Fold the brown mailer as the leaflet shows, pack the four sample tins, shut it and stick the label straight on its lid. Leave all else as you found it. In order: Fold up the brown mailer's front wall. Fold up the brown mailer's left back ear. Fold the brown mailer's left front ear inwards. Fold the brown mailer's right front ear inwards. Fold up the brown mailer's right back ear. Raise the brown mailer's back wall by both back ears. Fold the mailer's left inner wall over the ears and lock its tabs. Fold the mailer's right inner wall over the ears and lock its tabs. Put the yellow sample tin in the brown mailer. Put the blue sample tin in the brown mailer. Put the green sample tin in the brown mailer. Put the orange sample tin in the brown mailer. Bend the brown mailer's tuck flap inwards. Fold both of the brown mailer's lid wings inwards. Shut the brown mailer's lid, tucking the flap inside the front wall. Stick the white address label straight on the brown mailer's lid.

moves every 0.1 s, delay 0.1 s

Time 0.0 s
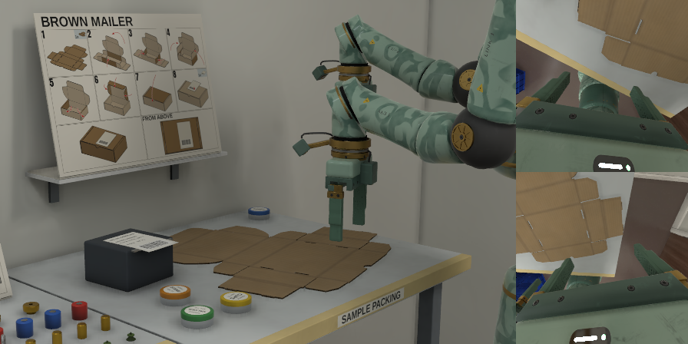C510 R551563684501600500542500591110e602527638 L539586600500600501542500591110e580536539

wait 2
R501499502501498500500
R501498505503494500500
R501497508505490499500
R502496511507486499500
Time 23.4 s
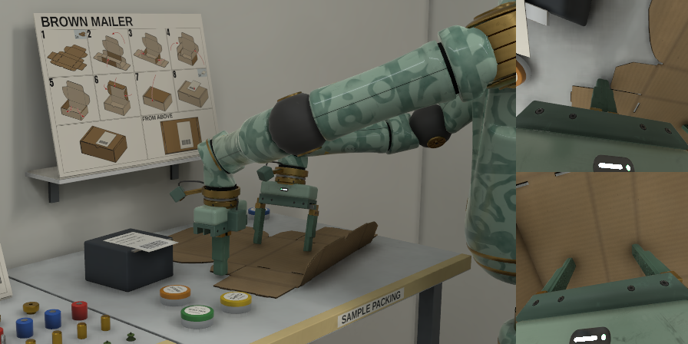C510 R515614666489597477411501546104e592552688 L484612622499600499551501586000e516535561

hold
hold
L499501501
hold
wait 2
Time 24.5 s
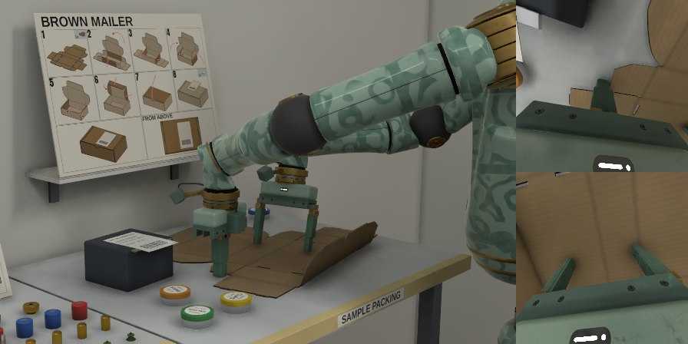C510 R515614666489597477411501546104e592552688 L484614623499600499552501585000e517536562

L500500500500500500500
hold
L499501500
hold
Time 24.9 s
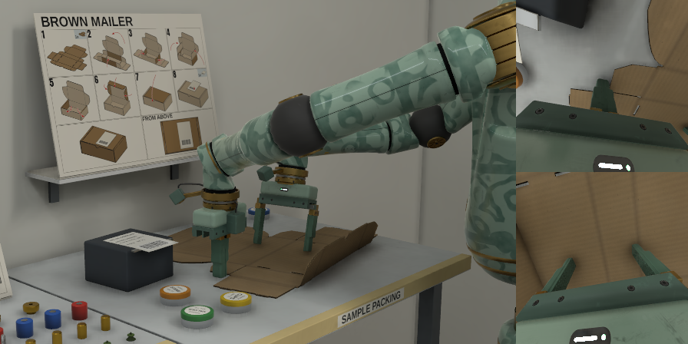C510 R515614666489597477411501546104e592552688 L484614623499600499552501585000e517536562

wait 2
L499500501
L498500504499501499500
L498500507
L499500507
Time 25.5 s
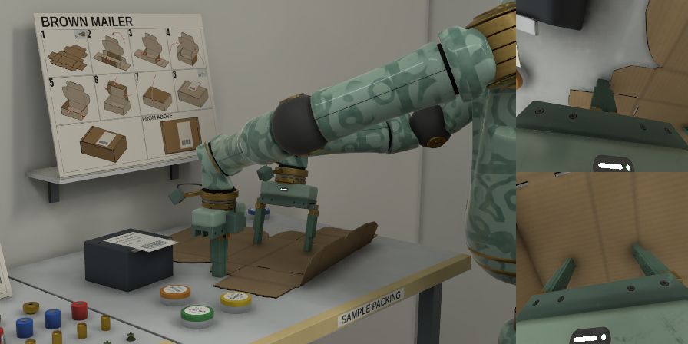C510 R515614666489597477411501546104e592552688 L483614624499600499553502585000e517536564

L500500505
L501500505
L501500504501500501500
L501500503504500506500
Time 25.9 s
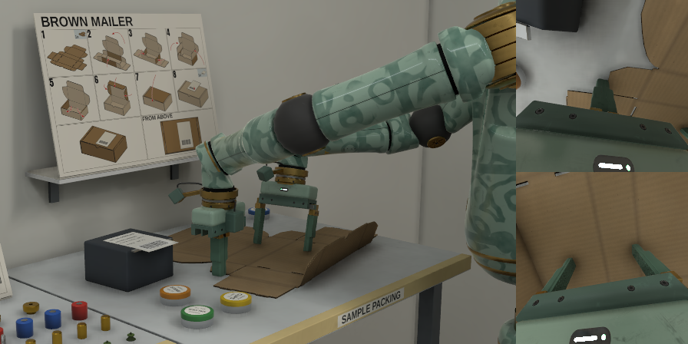C510 R515614666489597477411501546104e592552688 L483614624499600498553502585000e518536567

L502499503507500511500
L503499502509500513500
L503499502509500512500
L503499502507498507500
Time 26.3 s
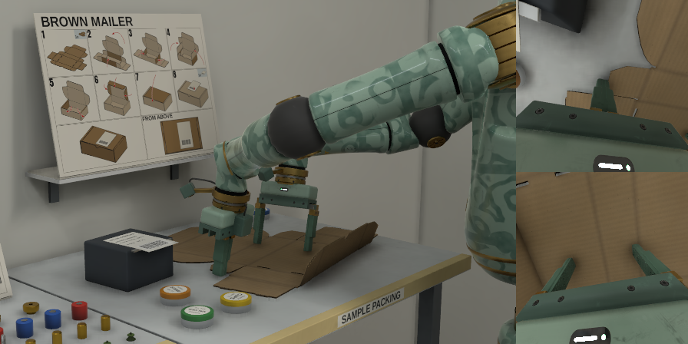C510 R515614667489597477411501546104e592552688 L483613624483598507552504585000e516536558

L503499503503495502500
L502500502501494499500
L502500502500494499500
L502498503500496498500
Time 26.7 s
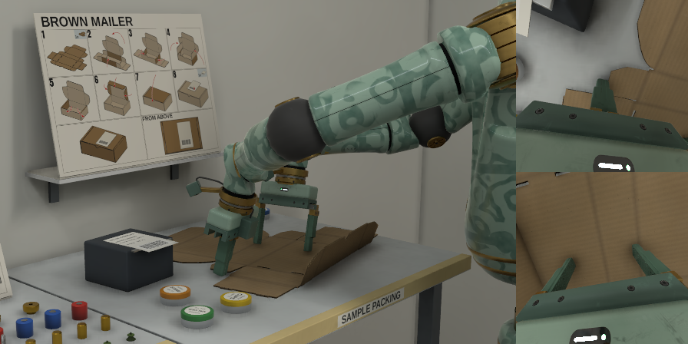C510 R515614667489597477411501546104e592552688 L484613624477597509546503589000e515536554

L502495503499499497500
L501493504499500496500
L501493504499500496500
hold
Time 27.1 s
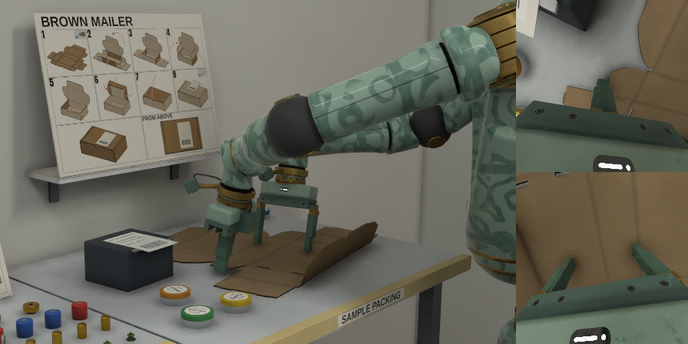C510 R515614667489597477411501546104e592552688 L484611625481598506544503590000e515535555

L501498503501500499500
hold
L500500503
hold
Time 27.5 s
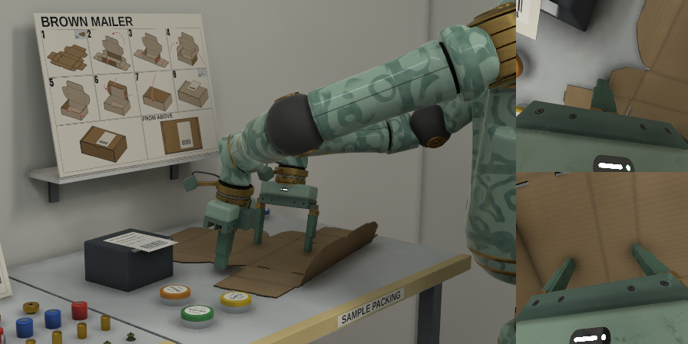C510 R515614667489597477411501546104e592552688 L484610625482598506544503590000e515535556

hold
L501499504508500492500
L501498504515500486500
L501496505516500488500
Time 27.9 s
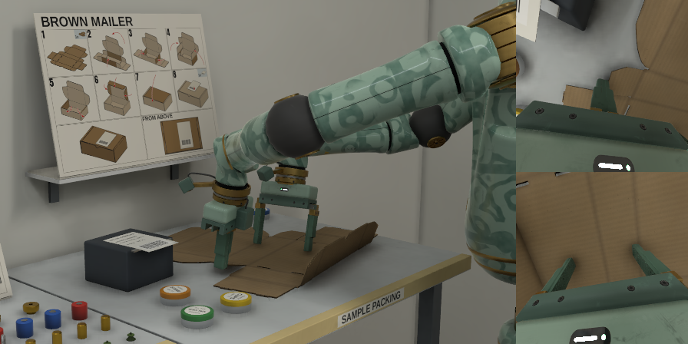C510 R515614667489597477411501546104e592552688 L484610625489599513543493590000e515535555

L502494506513500492500
L503492508508500496500
L504490510
L506488514
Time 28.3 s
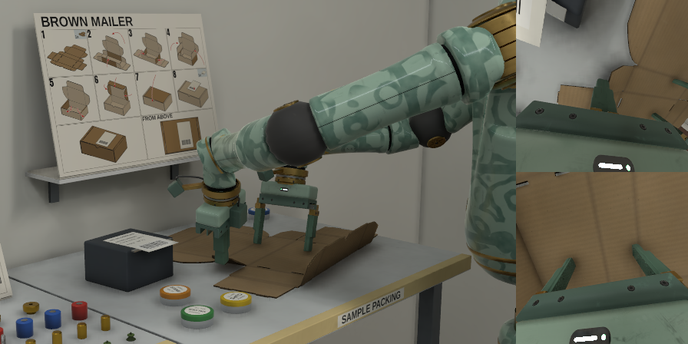C510 R515614667489597477411501546104e592552688 L485607626499596527542476587000e515537548

L508488517500500500500
L510489520497501502500
L511489521493502505500
L512492523488504507500
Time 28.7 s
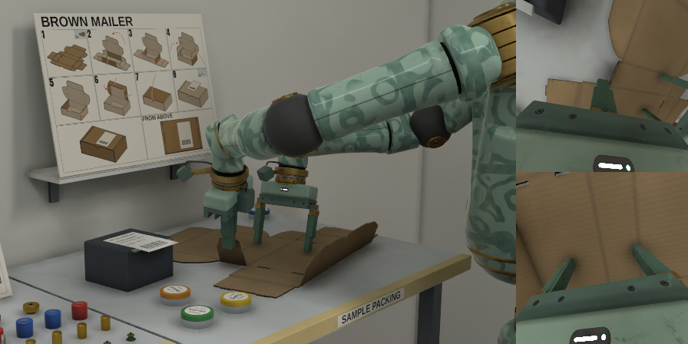C510 R515614667489597477411501546104e592552688 L488602633497597525544479587000e514534552

L513496525485504508500
L513501525492503504500
L512506524502502500500
L510513520507501497500
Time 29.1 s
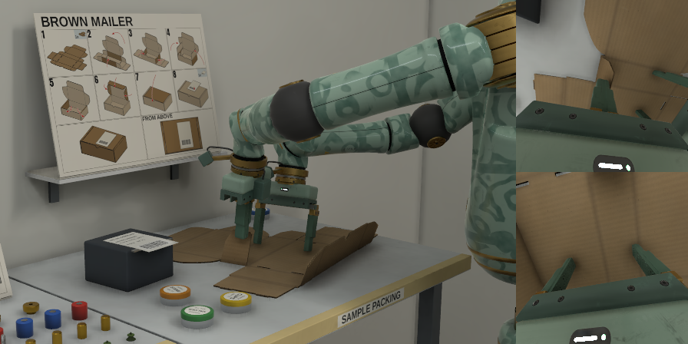C510 R515614667489597477411501546104e592552688 L494601643491599512549494587000e517531568

L509518518507501496500
L507520515506501497500
L506521510505501498500
L503518505
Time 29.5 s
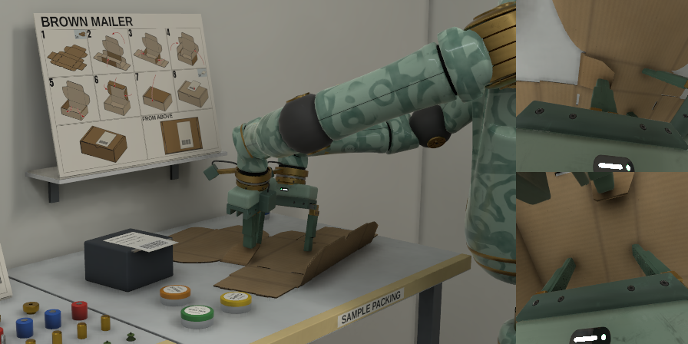C510 R515614667489597477411501546104e592552688 L498608650496598521550484585000e520536571

L501514503501500499500
L500509502
L499505500499500500500
R502511499 L494488491496499502500e491489494
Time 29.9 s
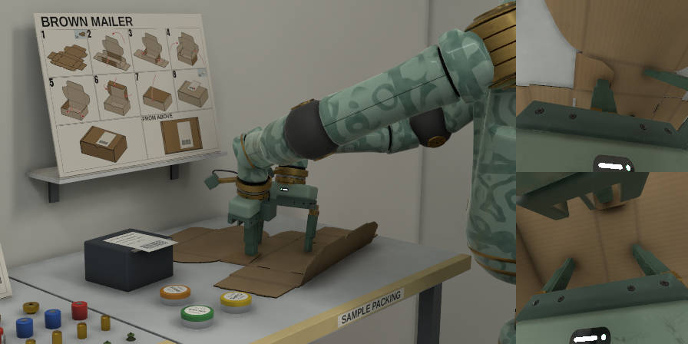C510 R515614667489597477411501546104e592552688 L498611651497597522550482585000e522539573

L488467480493498504500e483476485
L483455471492498505500
L485458468492501505510
L498471471493511504500
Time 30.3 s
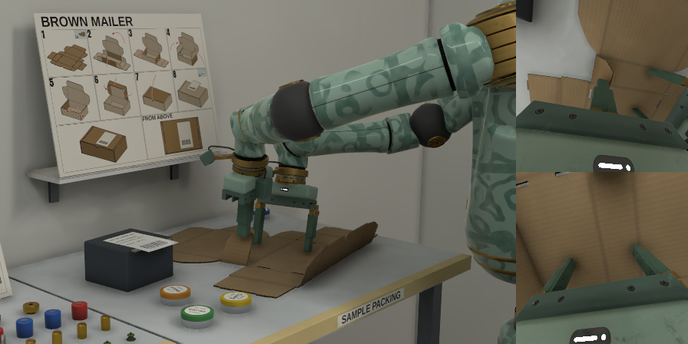C510 R515614667489597477411501546104e592552688 L493598642491599513549493587000e517531567

L513482476495523504516
L521492479495529504500
L524498480495531504509
L525501482495531504500
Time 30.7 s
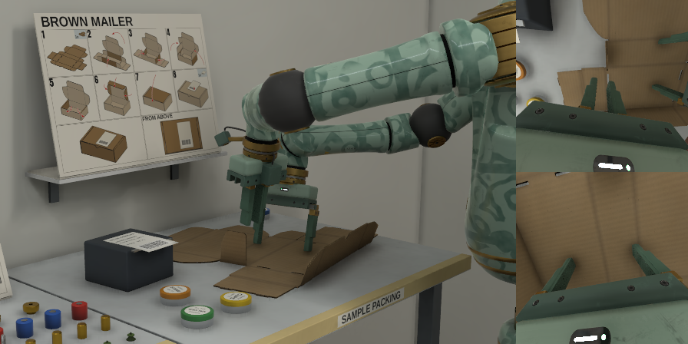C510 R515614667489597477411501546104e592552688 L499591632487599510575503566027e512526557

L525502482494531504510
L524501481494531504500
L524501481495531504509
L524501482495531504500
